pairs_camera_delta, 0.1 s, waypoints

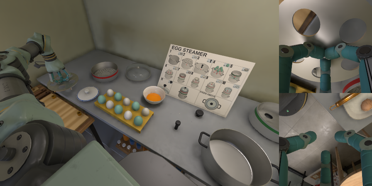R 477 288 203, 0 72 69, 96 19 -19, 36, tips 0 -26 146, 22 13 147, -22 13 147. L -472 -74 758, 0 72 70, -60 -55 58, 0, tips 0 6 131, 8 -5 132, -8 -5 132. Base. Head 40 44. Camera 566, 0 -72 -70

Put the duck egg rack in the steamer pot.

R: position x=-1 y=-1 z=+0 rotation rx=+0.2 ry=+0.6 rz=+0.1 grip=-1 thumb thumb_x=+0 thumb_y=+0 thumb_z=+0 index index_x=-1 index_y=+0 index_z=-2 middle middle_x=+1 middle_y=-1 middle_z=-1 | L: position x=+86 y=+17 z=-42 rotation rx=-0.2 ry=-0.1 rz=+0.0 grip=+7 thumb thumb_x=+0 thumb_y=-14 thumb_z=-11 index index_x=-21 index_y=+10 index_z=-20 middle middle_x=+21 middle_y=+10 middle_z=-20 | base forward=+0 left=+0 turn_left=+0.0 | head pan=-0.5 tilt=+0.0
